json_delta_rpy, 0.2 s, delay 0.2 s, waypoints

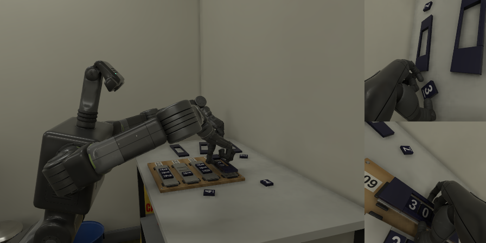R 564 77 28, 0 -1 -100, 98 18 0, 28, tips 16 18 107, 16 77 108, 7 45 63, -10 42 56, -22 42 51. L 645 533 11, 17 12 -98, -59 81 0, 23, tips 16 -20 107, 16 -74 108, 6 -44 74, -10 -40 66, -22 -39 59. Base. Camera 330 -958 404, 8 98 -19, 100 -9 -3

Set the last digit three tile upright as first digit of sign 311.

{"right": {"position": {"x": 0.4, "y": -0.4, "z": -8.6}, "rotation": {"roll": -0.1, "pitch": 0.0, "yaw": 0.0}, "grip": 0.13, "thumb": {"thumb_x": 0.7, "thumb_y": 10.8, "thumb_z": -2.6}, "index": {"index_x": 1.6, "index_y": -11.7, "index_z": -3.6}, "middle": {"middle_x": 0.0, "middle_y": 0.0, "middle_z": -0.1}, "ring": {"ring_x": -0.2, "ring_y": 0.2, "ring_z": -0.4}, "little": {"little_x": 0.6, "little_y": -1.0, "little_z": 0.8}}, "left": {"position": {"x": -0.1, "y": -0.1, "z": -13.8}, "rotation": {"roll": 0.0, "pitch": 0.4, "yaw": 0.0}, "grip": 0.23, "thumb": {"thumb_x": 0.0, "thumb_y": -0.2, "thumb_z": -0.1}, "index": {"index_x": -0.2, "index_y": 1.0, "index_z": 0.1}, "middle": {"middle_x": 0.0, "middle_y": 0.0, "middle_z": 0.6}, "ring": {"ring_x": 0.0, "ring_y": -0.5, "ring_z": 0.1}, "little": {"little_x": 0.4, "little_y": 0.7, "little_z": -0.8}}, "base": {"forward": -0.1, "left": 0.1, "turn_left": 0.0}}
